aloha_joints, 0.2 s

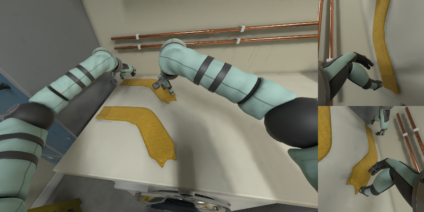R joints 111 19 -58 65 85 -94 51, 650 106 56, 16 -20 -97, 76 65 -1, 47, tips 13 9 104, 18 69 105, 4 69 105. L joints 87 68 -47 73 82 -65 -11, 761 365 57, 44 47 -77, -73 68 0, 47, tips 13 -10 104, 18 -69 105, 3 -69 105. Torso joints 105. Base. Head 15 24. Camera 254 25 331, 70 23 -67, 24 -97 -8
[1.517, 1.179, -0.815, 1.274, 1.426, -1.141, -0.196, 0.59, 0.013, -0.010, 0.104, 0.018, -0.069, 0.105, 0.003, -0.069, 0.105, 1.945, 0.331, -1.012, 1.141, 1.476, -1.634, 0.893, 0.58, 0.013, 0.009, 0.104, 0.018, 0.069, 0.105, 0.004, 0.069, 0.105, 0.105, 0.000, 0.000, 0.000, 0.260, 0.419]

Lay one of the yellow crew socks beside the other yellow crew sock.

[1.525, 1.133, -0.819, 1.192, 1.405, -1.108, -0.254, 0.58, 0.013, -0.009, 0.104, 0.018, -0.070, 0.105, 0.003, -0.070, 0.105, 1.943, 0.287, -1.010, 1.034, 1.435, -1.567, 0.812, 0.58, 0.013, 0.009, 0.104, 0.018, 0.069, 0.105, 0.004, 0.069, 0.105, 0.106, 0.000, 0.000, -0.001, 0.260, 0.421]
